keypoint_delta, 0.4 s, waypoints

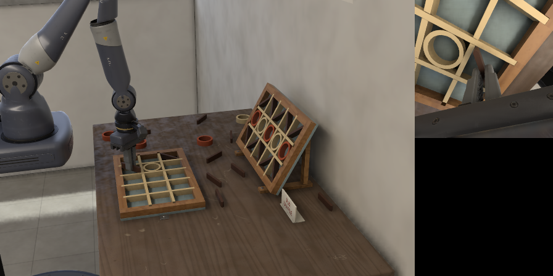R -256 714 1413, 0 100 0, -53 0 -85, 7. Base. Camera 755, -1 41 91, 100 2 0

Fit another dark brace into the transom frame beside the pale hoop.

R501504500496499494502499506 B500500500
